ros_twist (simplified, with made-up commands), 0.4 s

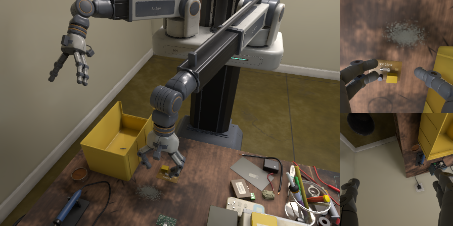R 605 -401 233, 69 3 -72, 14 97 18, 126, tips 0 -75 146, 12 74 147, -12 74 147. L 717 -36 38, 14 -4 -99, 5 -100 5, 58, tips 0 38 136, 12 -37 138, -12 -37 137. Camera 1164 144 638, -75 -25 -62, -31 95 0

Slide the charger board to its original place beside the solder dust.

right_twist: {linear: {x: 0.000, y: 0.000, z: 0.000}, angular: {x: 0.00, y: 0.00, z: 0.00}}
right_gripper: {position: 0.126}
right_thumb: {thumb_x: 0.000, thumb_y: 0.000, thumb_z: 0.000}
right_index: {index_x: 0.000, index_y: 0.000, index_z: 0.000}
right_middle: {middle_x: 0.000, middle_y: 0.000, middle_z: 0.000}
left_twist: {linear: {x: -0.017, y: 0.044, z: 0.001}, angular: {x: 0.04, y: -0.34, z: -0.48}}
left_gripper: {position: 0.059}
left_thumb: {thumb_x: 0.000, thumb_y: 0.000, thumb_z: 0.000}
left_index: {index_x: 0.000, index_y: 0.000, index_z: 0.000}
left_middle: {middle_x: 0.000, middle_y: 0.000, middle_z: 0.000}
